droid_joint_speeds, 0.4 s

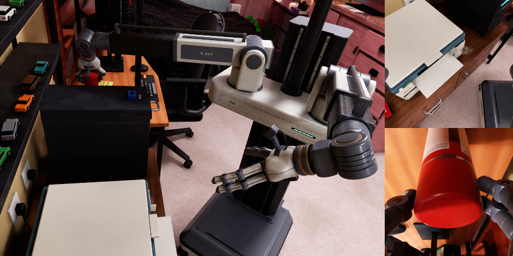R joints 63 85 233 -23 -77 -17, 283 -822 156, -27 -30 -92, 74 -68 0, 58, tips 0 -39 145, 12 36 146, -12 36 146. L joints 8 100 147 53 -102 2, 606 49 382, 0 -79 -61, -100 1 -1, 126, tips 0 75 145, 12 -74 147, -12 -74 147. Torso joints 677. Camera 1106 187 832, -72 -38 -58, -55 83 13

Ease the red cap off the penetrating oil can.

[0.00, 0.02, 0.000, 0.00, -0.01, -0.01, 0.66, 0.000, 0.010, -0.004, 0.000, -0.010, -0.004, 0.000, -0.009, -0.004, 0.00, 0.00, 0.000, 0.00, 0.00, 0.00, 0.00, 0.000, 0.000, 0.000, 0.000, 0.000, 0.000, 0.000, 0.000, 0.000, 0.000]
